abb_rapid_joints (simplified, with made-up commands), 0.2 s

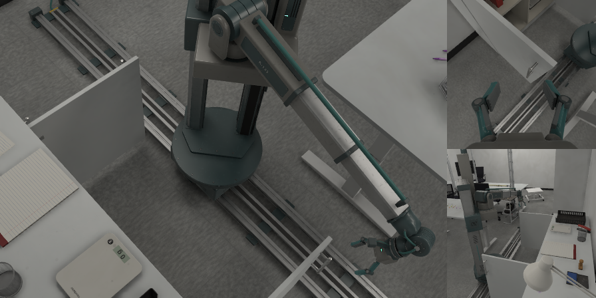R joints -45 77 216 209 -28 -101 130, 669 474 762, 6 -60 -80, -100 -9 0, 80. Torso joints 655. Base. Camera 1214 -57 2324, -50 4 -87, -9 99 9
MoveAbsJ [-45.2,76.8,215.7,209.0,-28.3,-101.3,130.3], v10, fine, tool0;
g_MoveTo 80.3;
Set_torso [655.2];
Set_base [0.0,0.0,0.0];

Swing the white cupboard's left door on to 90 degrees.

MoveAbsJ [-46.0,78.3,214.0,207.4,-30.4,-101.8,126.6], v150, fine, tool0;
